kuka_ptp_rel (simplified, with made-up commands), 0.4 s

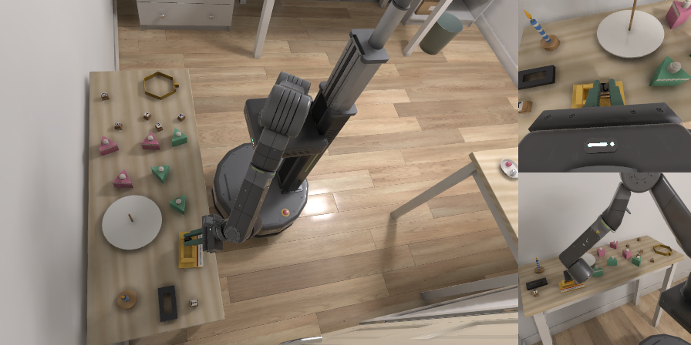R joints -58 55 80 108 -48 120, 477 417 57, 76 -10 -64, -14 -99 0, 16. Torso joints 468. Base. Camera 513 705 1145, -26 -40 -88, -96 22 18

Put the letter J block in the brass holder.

PTP_REL {A1 0.10, A2 -0.11, A3 0.29, A4 -0.20, A5 0.12, A6 0.19}
GRIP(0.2)
